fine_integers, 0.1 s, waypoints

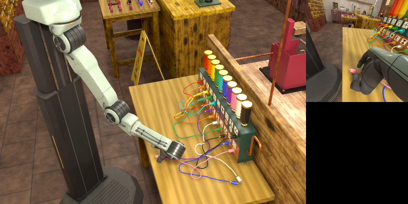R 470 115 35, -41 -16 -90, -37 93 1, 13, tips 22 34 128, 23 79 130, 8 52 90, -13 48 80. Base. Camera 1251 -811 1331, -52 60 -61, 78 62 -6
46974,11457,3526,5092,-26384,1109,1281,2245,3369,12826,2345,7893,13021,829,5228,8998,-1349,4823,7990,0,0,0

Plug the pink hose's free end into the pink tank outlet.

46071,11845,2759,5061,-26389,1119,1296,2248,3351,12829,2345,7897,13016,829,5229,9010,-1347,4823,8000,-6,2,-5
